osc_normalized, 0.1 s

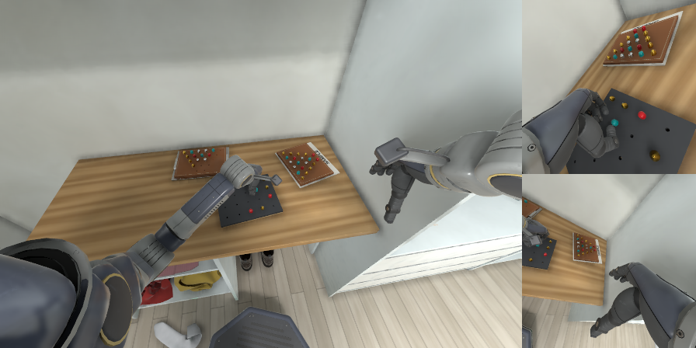R 390 -181 297, 0 0 -100, 100 2 0, 96, tips 15 -12 123, 21 106 124, 4 106 125, -13 107 122, -28 104 102. L 547 124 32, 0 0 -100, -100 4 0, 12, tips 17 -28 106, 18 -66 108, 6 -44 74, -10 -41 66, -21 -39 59. Base. Camera 110 15 619, 65 13 -75, 19 -98 0

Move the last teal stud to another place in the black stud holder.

[0.000, 0.000, 0.000, 0.000, 0.000, 0.000, -1.00, 0.000, 0.000, 0.000, 0.000, 0.000, 0.000, 0.000, 0.000, 0.000, 0.000, 0.000, 0.000, 0.000, 0.000, 0.000, 0.000, 0.002, -0.023, 0.000, 0.000, 0.000, 0.75, 0.000, 0.000, 0.000, 0.000, 0.000, 0.000, 0.000, 0.000, 0.000, 0.000, 0.000, 0.000, 0.000, 0.000, 0.000, 0.000, 0.000, 0.000]
